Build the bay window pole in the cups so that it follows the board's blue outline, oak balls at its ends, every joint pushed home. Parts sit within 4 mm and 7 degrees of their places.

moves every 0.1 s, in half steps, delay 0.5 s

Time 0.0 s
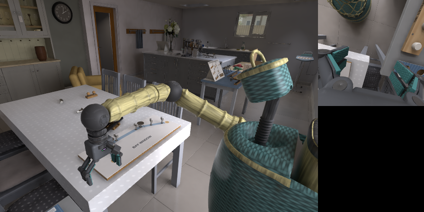C524 R452625373500600500436501423112e519577472

hold
R500496500
R500484500e500484500
R500470500e500468500
R502458500e500458500
R502450500e502456500
R500452500e502458500
R500458500e500462500
R500462500e500462500
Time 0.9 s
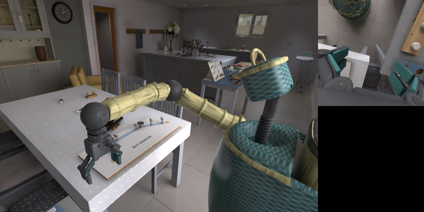C524 R452620373500600500436501423112e520574472

R500462500e500462500
R500462500e500462500
R500462500e500462500
R500462500e500462500
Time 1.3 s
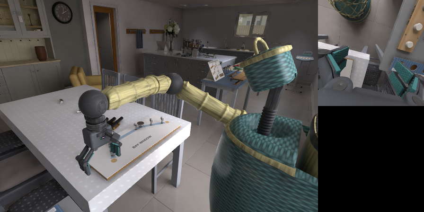C524 R452610373500600500436501423112e520565472

R500464500e500462500
R500466500e498464500
R500474500e496468503
hold
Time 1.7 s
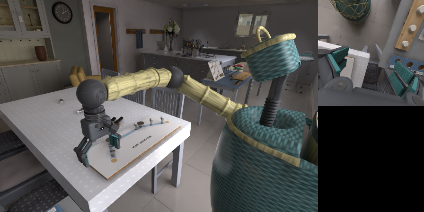C524 R452602373500600500436501423112e520556472

hold
R500500500
hold
hold
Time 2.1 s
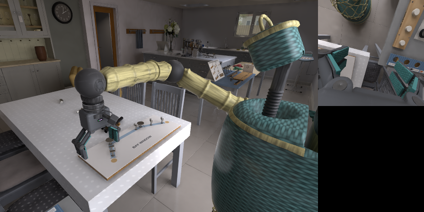C524 R452595373500600500436501423112e519548472

hold
B505500507
B514500521
B524501536
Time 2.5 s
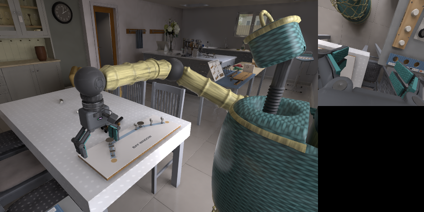C524 R452595373500600500436501423112e519548472

R496504499 B533501550
B540502559
R500500498 B545503567
B547503569
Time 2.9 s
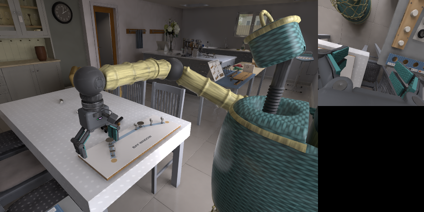C524 R451594370500600500439500421112e515548471

B546503567
B542503562
B537502553
B529501541
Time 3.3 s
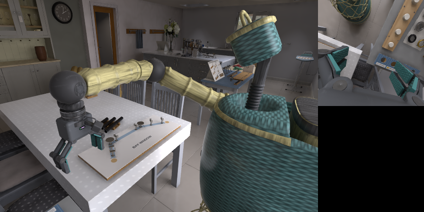C524 R441595351500600500453500412112e487548462

B519501528
R502496502 B509500513
R503496504
hold
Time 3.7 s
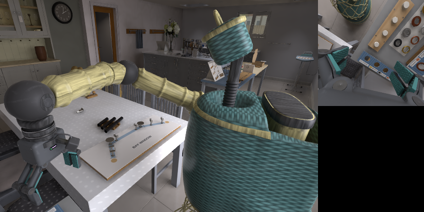C524 R434595330500600501471501404112e458548447

R500500502
hold
hold
hold
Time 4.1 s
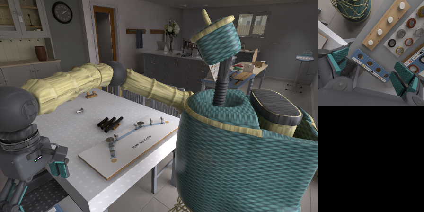C524 R433595324500600501476501403112e451548443

hold
hold
R498506521500504500460
R495512548500510500460
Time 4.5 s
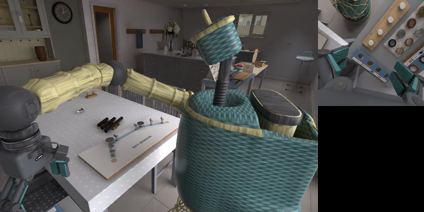C524 R433595325500600500476501403112e451548443

R491518579500516500460
R491522598500520500460
R490526604500520500476
R491526608500522498500
R489528608500522498500
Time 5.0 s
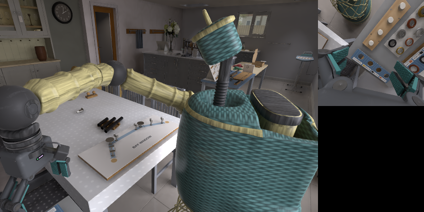C524 R433596328500600501474501404101e450548448

R489526608500522500500
R489526606502522500500
R489526606502522500500
R489526606500522500500
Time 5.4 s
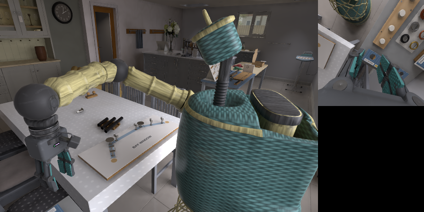C524 R431601349500600500460500408044e450549471

R489526608500522498500
R491526608502522498500
R491528606502522500500
R488528604502520500500e536522591
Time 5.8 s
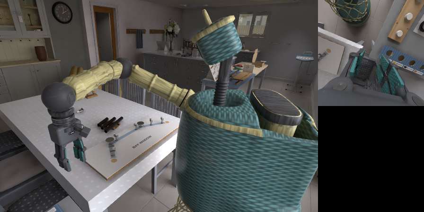C524 R429607373500600500445500417044e454551494

R489526606500520500500e540526588
R489528608500522500500e546522587
R489526608502522500500e549520582
R491526606502522500500
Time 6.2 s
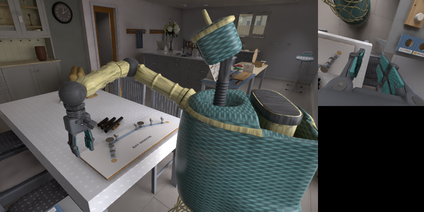C524 R427613397500600500431500427044e461554515

R489528606500522500500
R489526606500522500500
R489526606502522500500
R489526606502522500500e555528562
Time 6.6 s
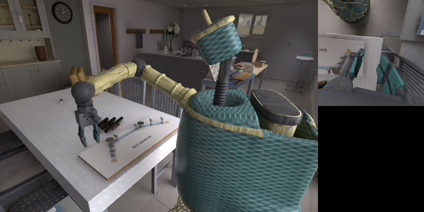C524 R425620423500600500419500441044e472560535

R491528606502522500500
R491528606500522500500
R489526606500522500500
R489526606502522500500
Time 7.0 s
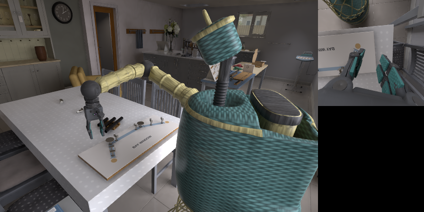C524 R423626444500600499411499453044e485564551

R489526606502522500500e556528544
R491526606502522500500e555528540
R489526606502522500500e555528538
R489526606502520502500e551524533
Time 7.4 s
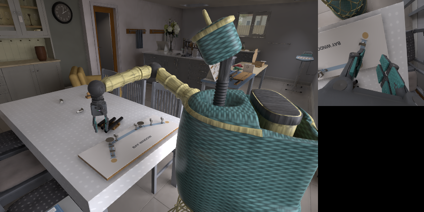C524 R421632468500600499405500469044e498570564

R491528606500520500500
R489526606500522500500
R489526606502522502500
R491526606502522502500
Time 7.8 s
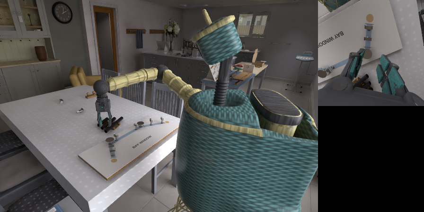C524 R419638492500600499401500486044e511577572

R491526606502522500500
R489526606502522500500e529524515
R488530604500522500500
R490536602500522500500
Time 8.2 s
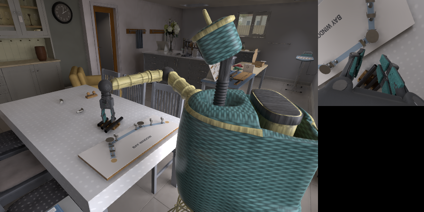C524 R417644516500600499400500502044e521581578

R490542594502522502500
R493558569502516502500
R494566544
R496554521502502500500
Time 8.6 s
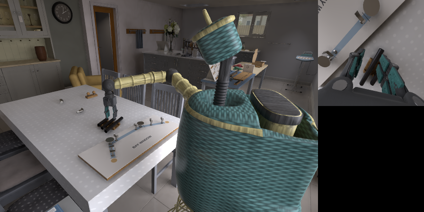C524 R415650539500600499402501518044e528585581

R499536506
R500514498
R502502498500500502500
hold
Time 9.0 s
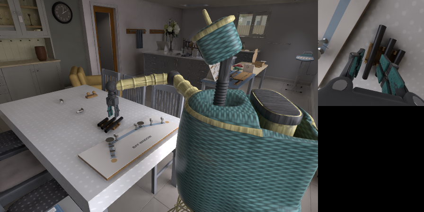C524 R413663559500600499405500532044e530589582

R500500498
hold
hold
R500498498
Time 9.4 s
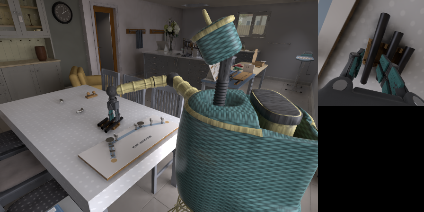C524 R413668560500600500405500532044e530590582

hold
R499498496
hold
hold
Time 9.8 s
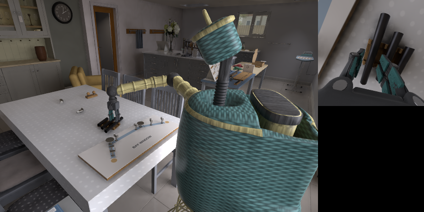C524 R413668559500600500405500532044e530591582

R500498500
R498508500
R495524497
R495538497
R498542498e494520499
R500536498
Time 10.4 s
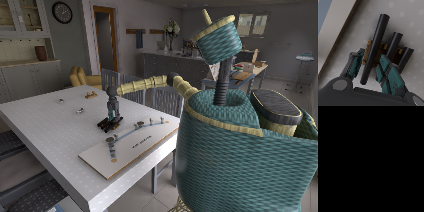C524 R413668559500600500405500532044e530590582

R502528498
R500514498
hold
R500500498
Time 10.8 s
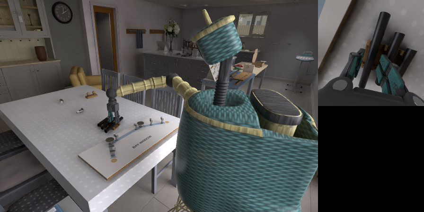C524 R412674559500600500405500532044e528593582

R500500498500500500460
R500498498500500500460
R502498498500500500460
R502498498500500500468
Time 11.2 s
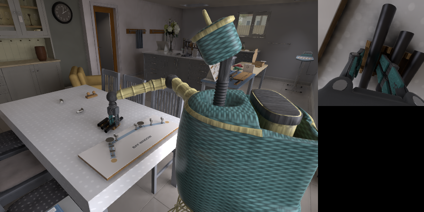C524 R412679559500600500405500532044e527595582

hold
hold
hold
hold
R500472500
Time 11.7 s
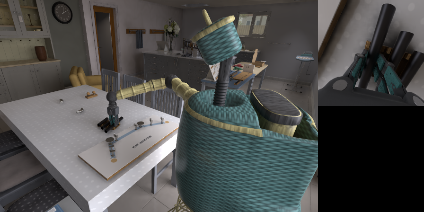C524 R412679559500600500405500532027e527595582

R500442498
R507414493
R515404483502502500500
R532414465500510500500
R552438443500520498500
R566466430500524498500e541500512
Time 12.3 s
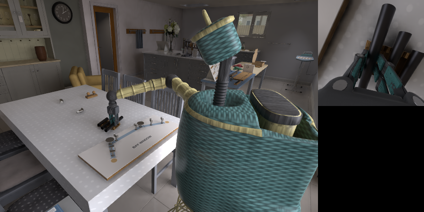C524 R412674559500600500405500532027e528593582

R572486422500524498500
R574496422498524498500
R570500423498524500500
R562514433498520500500
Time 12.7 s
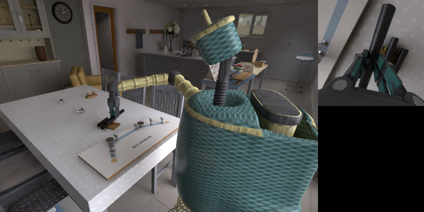C524 R419656551500600500408500539027e535587583

R549528447500516498500
R528534468
R512530487
R503516495498502500500
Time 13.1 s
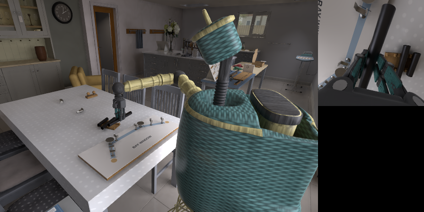C524 R434655535499600500417499555027e543588585

hold
R500498498500500500500
hold
hold
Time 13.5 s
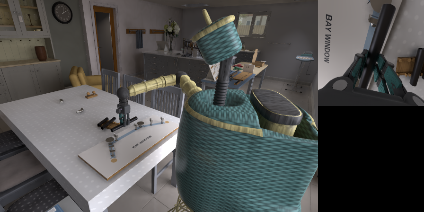C524 R441661527500600500421500561027e545589586

hold
R511512492500500498500
R519526484499498496500
R516530487
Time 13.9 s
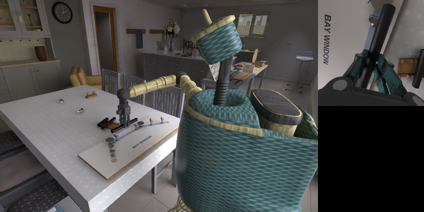C524 R441662527500600500421500562027e545589586

R509524494
R504514497
hold
hold
hold
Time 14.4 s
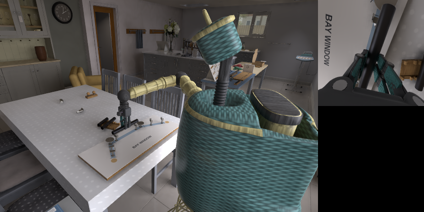C524 R443666525502600500421502561027e545590586

R500500498500500500517
hold
hold
hold
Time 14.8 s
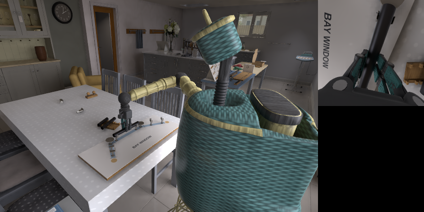C524 R444668525502600499421502561027e545591586

hold
hold
R500476500
R500450500
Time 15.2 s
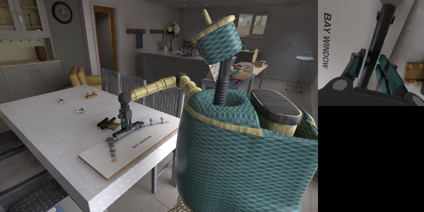C524 R444668525502600499421502561044e545591586

R500424498e508486500
R500408498e508484500
R500400500
R500400500
R500400498
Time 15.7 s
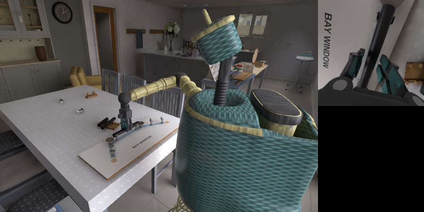C524 R444665525502600499421502561044e546589586

R500398498
R500398498
R500400500e493472493
R500400498e491474494
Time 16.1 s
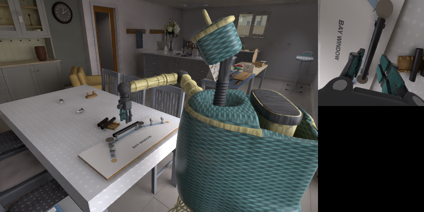C524 R444645525501600499421502561044e548584586

R498404498
R498420498
R500438498
R502466498
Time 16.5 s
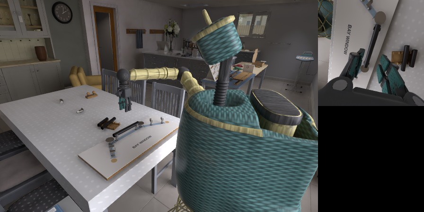C524 R444622525501600499421502561044e547578585

hold
hold
hold
hold
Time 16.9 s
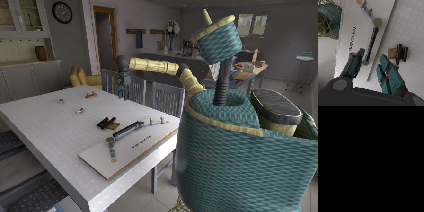C524 R444603525501600499421502561044e545572583

hold
B499500502
B496500507
B491500515
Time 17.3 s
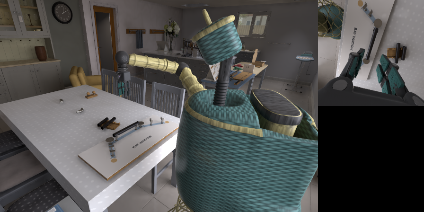C524 R444601525502600499421502561044e545571583

R500498498 B486500523
R499498496 B481500530
R499498496 B476499538
B472499545
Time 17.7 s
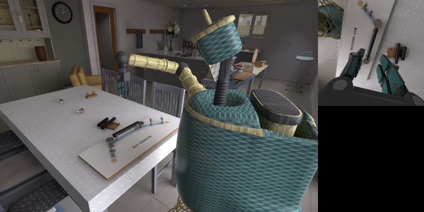C524 R443601524502600499420502560044e544571583

B469499550
R502498498 B465498557
B461498564
B458497567
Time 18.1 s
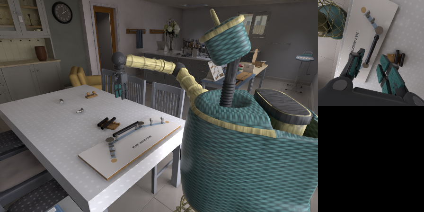C524 R440601506502600499414502551044e535571577

R502498498 B456497572
B454497575
B452497577
B451496580
